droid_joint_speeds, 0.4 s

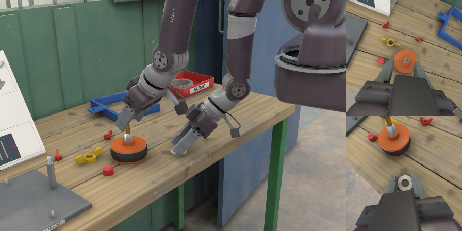R joints -34 39 79 59 0 -40 0, 411 49 820, 56 38 -73, 56 -83 0, 39. L joints -5 17 74 75 -3 -22 5, 494 147 916, 59 -7 -81, -6 -100 4, 54. Torso joints 812. Base. Camera -71 905 1312, 46 -80 -38, -87 -50 -1

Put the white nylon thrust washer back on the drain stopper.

[0.00, -0.01, 0.01, 0.00, 0.01, -0.01, 0.00, 0.68, 0.11, 0.47, -0.85, 0.03, -0.32, 0.76, 0.55, 0.45, 0.000, 0.000, 0.000, 0.000]
